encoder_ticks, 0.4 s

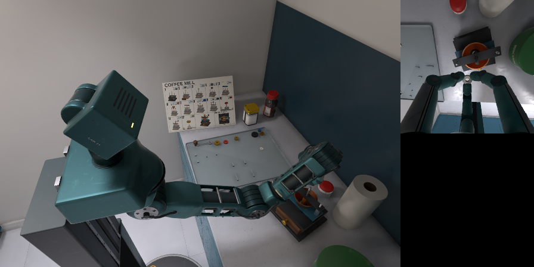R joints 3 61 80 43 -111 142, 629 55 251, 4 7 -100, -46 -88 -8, 14, tips 0 -15 152, 13 7 152, -14 8 152. Torso joints 698. Base. Camera 169 -387 991, 13 72 -68, 98 -21 -4
2079,2740,2953,2538,784,3661,14,0,-15,152,13,7,152,-14,8,152,698,0,0,2048

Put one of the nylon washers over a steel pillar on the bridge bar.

2137,2808,2737,2475,867,3556,0,0,-5,147,-1,0,144,-1,1,145,698,0,0,2048
